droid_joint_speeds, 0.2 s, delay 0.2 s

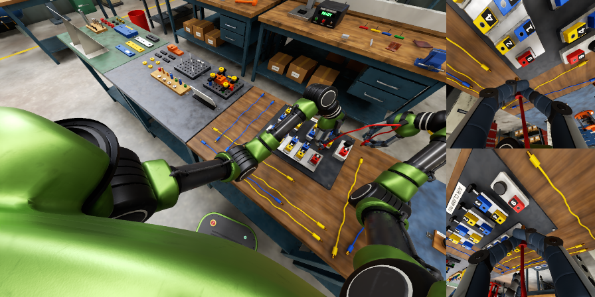R joints 30 48 74 50 -104 144, 655 -421 188, -9 32 -94, -83 -54 -11, 0, tips 0 -7 143, 12 -4 141, -12 14 147. L joints -34 46 77 33 -81 169, 571 -246 186, -22 -29 -93, 52 -84 14, 0, tips 0 7 144, 12 5 142, -12 -13 146. Torso joints 589. Base. Head 22 59. Camera 98 22 718, 47 19 -86, 37 -93 0

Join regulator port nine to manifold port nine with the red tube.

[0.01, -0.07, -0.18, -0.01, 0.13, -0.20, 1.00, 0.000, -0.012, 0.010, 0.000, 0.006, 0.007, 0.000, 0.010, 0.007, 0.00, -0.08, -0.15, 0.05, 0.19, -0.14, 1.00, 0.000, 0.014, 0.013, 0.000, -0.012, 0.006, 0.000, -0.010, 0.007, 0.000, 0.000, 0.000, 0.00, 0.00, 0.00]
